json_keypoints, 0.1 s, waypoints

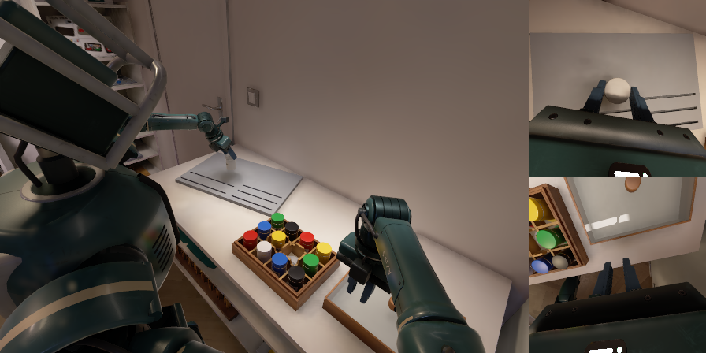R 469 -223 1012, 0 0 -100, 26 -97 0, 20. L 494 546 974, 51 16 -85, 29 -96 0, 42. Base. Camera 127 -414 1500, 42 74 -53, 88 -48 2
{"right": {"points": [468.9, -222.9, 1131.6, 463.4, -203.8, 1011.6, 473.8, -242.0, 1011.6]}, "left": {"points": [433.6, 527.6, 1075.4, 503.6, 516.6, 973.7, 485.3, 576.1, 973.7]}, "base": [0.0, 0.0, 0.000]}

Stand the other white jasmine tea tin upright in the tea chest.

{"right": {"points": [468.7, -222.8, 1131.7, 463.7, -203.8, 1011.7, 473.8, -242.2, 1011.8]}, "left": {"points": [426.6, 438.6, 1084.9, 492.8, 420.6, 983.0, 486.1, 472.5, 982.9]}, "base": [-0.6, 0.4, 0.000]}
